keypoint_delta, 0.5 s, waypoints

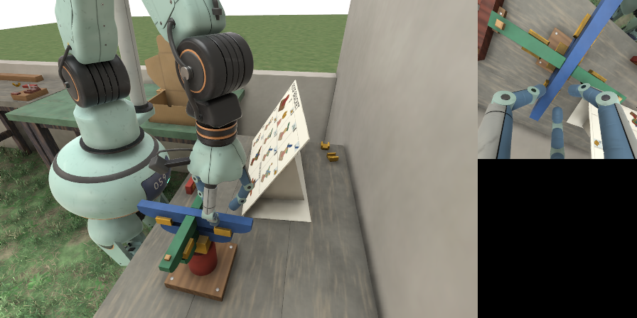R -45 326 313, -5 100 0, 20 1 98, 39, tips 0 -29 147, 24 14 147, -23 13 147. Base. Camera 527, -1 57 82, 100 3 0

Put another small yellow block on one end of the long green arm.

R501464500501501505499500496t500501500i501500500m500500500 B500500500
